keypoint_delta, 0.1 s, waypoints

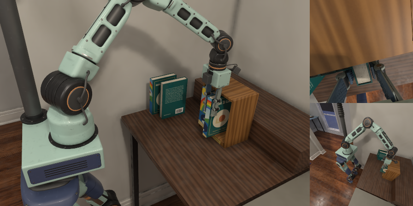R 235 594 925, -1 100 0, 47 0 -88, 32. Base. Camera 752, 1 53 85, 100 -2 0

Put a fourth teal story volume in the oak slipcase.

R496502498499499508506500496 B500500500
